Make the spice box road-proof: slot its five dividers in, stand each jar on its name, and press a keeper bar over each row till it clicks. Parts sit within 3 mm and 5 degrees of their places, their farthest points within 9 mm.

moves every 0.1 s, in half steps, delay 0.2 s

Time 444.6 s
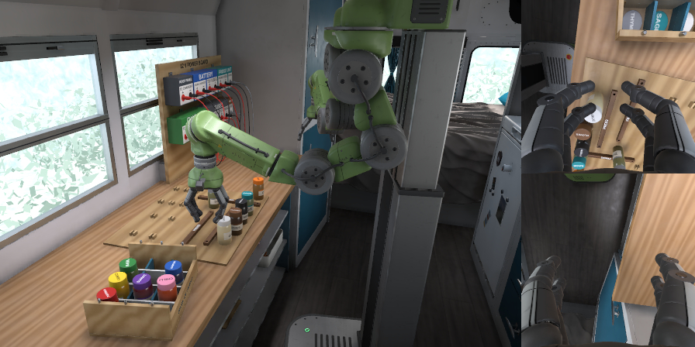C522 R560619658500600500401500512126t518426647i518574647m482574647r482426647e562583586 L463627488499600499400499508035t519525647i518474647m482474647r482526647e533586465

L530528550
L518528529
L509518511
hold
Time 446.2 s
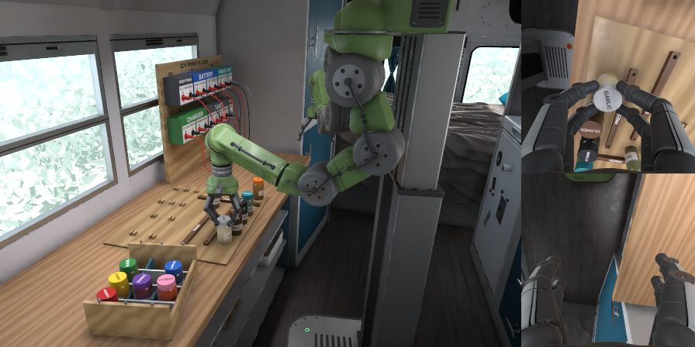C522 R560619658500600500401500512126t518426647i518574647m482574647r482426647e562583586 L469639501500600500400500508021t519518646i518481646m482481646r482519646e536595466

L500496497t499488495i500518493m500518493r500483493
L500474497
L495448493r500484494
L483426483
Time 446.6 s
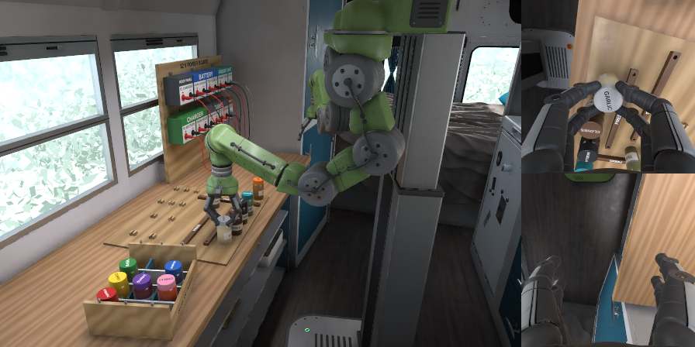C522 R560619658500600500401500512126t518426647i518574647m482574647r482426647e562583586 L469637501500600500400500508018t519517646i518483646m482483646r482517646e536594467

L468414470t499487495i500519493m500518493r500482493
L450420454t499485494i500521491m500521491r500479491
L435436441t499484493i500523490m500523490r500477490
L425454434t499483493i500525489m500525489r500476489
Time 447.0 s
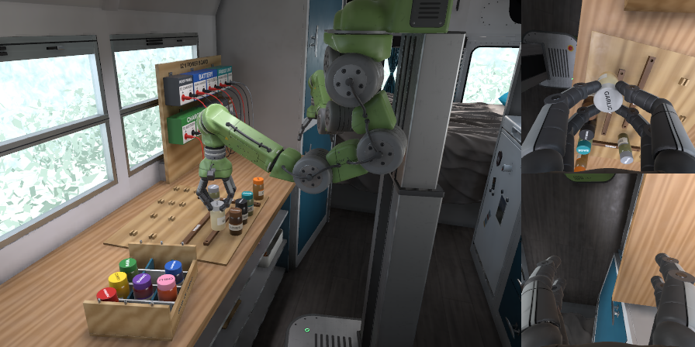C522 R560619658500600499401500512126t518426647i518574647m482574647r482426647e562583586 L462621495500600500400500508018t519517646i518483646m482483646r482517646e530583467

Re500502500 L419468429e441458491
L417482428m500524489
L417490428
L417496428
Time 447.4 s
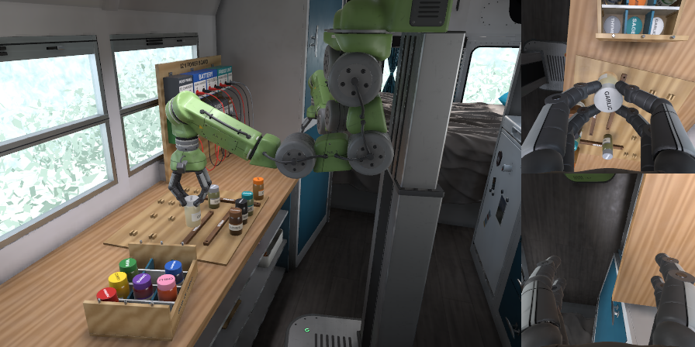C522 R559619658500600500401500512126t518426647i518574647m482574647r482426647e562583586 L445614480501600500400501508017t519517646i518483646m482483646r482517646e516574466

L416496426
L419498429
L425500434
L441506449
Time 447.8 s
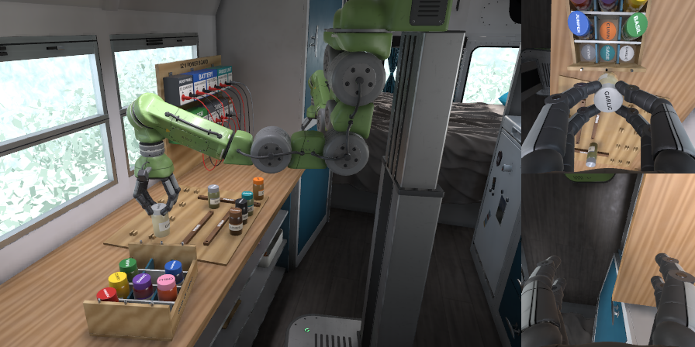C522 R559619658500600500401500512126t518426647i518574647m482574647r482426647e562583586 L426613464501600500400501508017t519517646i518483646m482483646r482517646e500570461

L461510466
L480508483
hold
hold
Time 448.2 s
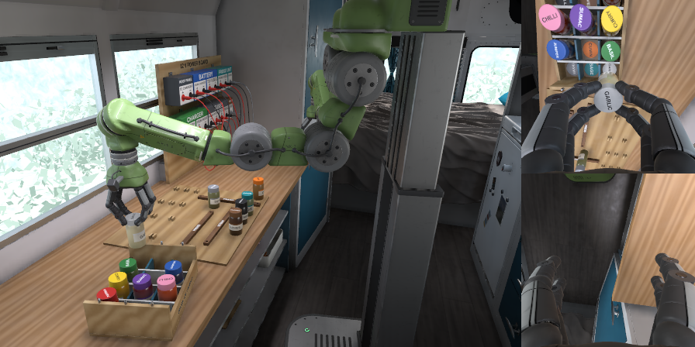C522 R559619658500600500401500512126t518426647i518574647m482574647r482426647e562583586 L417615456501600500400501508017t519517646i518483646m482483646r482517646e492568458

hold
hold
hold
L504518498
